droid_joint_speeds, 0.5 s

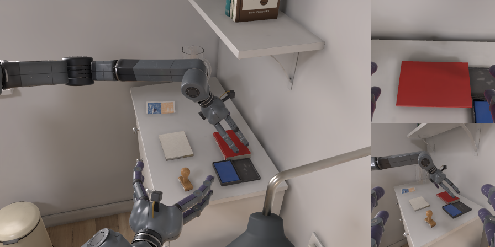R joints -9 53 19 123 124 -52 38, 607 -221 261, 47 88 -7, 88 -47 -4, 151, tips 22 -87 176, 22 87 176, -22 87 176, -22 -87 176. L joints 72 26 -65 55 -128 63 -63, 908 155 78, 56 0 -83, -1 -100 0, 151, tips 22 96 170, 22 -96 171, -22 -97 171, -22 97 171. Torso joints 720. Camera 495 -802 867, 19 78 -59, 97 -24 0

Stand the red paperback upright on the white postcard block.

[0.01, 0.00, -0.01, -0.01, 0.00, 0.00, 0.00, 0.00, 0.000, 0.000, 0.000, 0.000, 0.000, 0.000, 0.000, 0.000, 0.000, 0.000, 0.000, 0.000, 0.02, -0.08, 0.01, -0.14, 0.00, -0.03, -0.05, 0.00, 0.000, 0.000, 0.000, 0.000, 0.000, 0.000, 0.000, 0.000, 0.000, 0.000, 0.000, 0.000, 0.000]
